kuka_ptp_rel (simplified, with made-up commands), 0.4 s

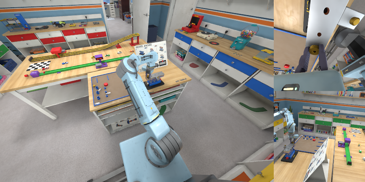R joints -15 61 -67 85 32 87 154, 611 -196 137, 0 0 -100, -85 -53 0, 25. Torso joints 470. Base. Camera 13 157 695, 62 -24 -75, -35 -93 0

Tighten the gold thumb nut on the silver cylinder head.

PTP_REL {A1 0.31, A2 -0.45, A3 0.84, A4 -0.11, A5 -0.46, A6 -0.66, A7 -2.27}
GRIP(39.6)
